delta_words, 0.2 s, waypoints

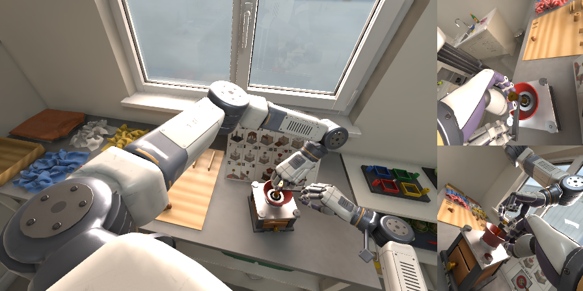R 290 573 331, -52 70 49, -51 -72 47, 2, tips 15 38 124, 21 55 126, 4 55 126, -12 56 122, -27 58 109. L 215 540 375, 0 100 0, 89 0 45, 17, tips 15 -30 124, 23 -63 126, 7 -61 126, -10 -43 56, -22 -42 51. Base. Camera 756, 0 69 72, 100 0 0

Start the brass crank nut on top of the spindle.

R down 1 away 1 tipaway 0 open 1t500500500i500500500m500500500r500501500l500500500 L right 0 ccw 1 close 14t500492498i499505498m499503499r500501500l500500500 B500500500
